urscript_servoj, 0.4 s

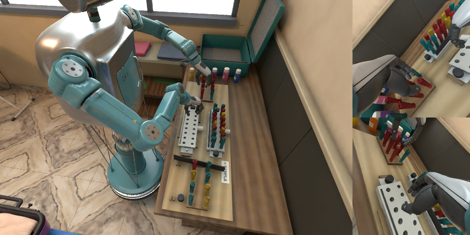R joints 55 13 -85 98 21 -69 58, 415 62 890, 0 0 -100, 85 52 0, 34, tips 15 22 125, 21 71 125, 4 71 125. L joints 32 58 -47 119 35 -63 42, 450 256 940, 0 0 -100, -98 20 0, 31, tips 15 -24 125, 21 -70 125, 4 -70 125. Torso joints 387. Base. Camera 454 -644 1628, -12 66 -74, 98 17 -1
servoj([0.9566, 0.2226, -1.4897, 1.7159, 0.3600, -1.2055, 1.0110]) # right
rq_move(165) # right
set_thumb([0.015, 0.022, 0.125]) # right
set_index([0.021, 0.071, 0.125]) # right
set_middle([0.004, 0.071, 0.125]) # right
servoj([0.5671, 1.0112, -0.8173, 2.0738, 0.6176, -1.0985, 0.7387]) # left
rq_move(174) # left
set_thumb([0.015, -0.024, 0.125]) # left
set_index([0.021, -0.070, 0.125]) # left
set_middle([0.004, -0.070, 0.125]) # left
set_torso([0.387])
set_base([0.000, 0.000, 0.0000])

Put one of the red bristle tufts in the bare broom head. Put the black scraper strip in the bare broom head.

servoj([1.0588, 0.5349, -1.5464, 1.8455, 0.6290, -0.9003, 0.6613]) # right
set_index([0.021, 0.072, 0.125]) # right
servoj([0.5725, 0.9705, -0.8312, 2.0503, 0.5868, -1.1058, 0.7406]) # left
set_thumb([0.015, -0.025, 0.124]) # left
set_middle([0.004, -0.069, 0.125]) # left
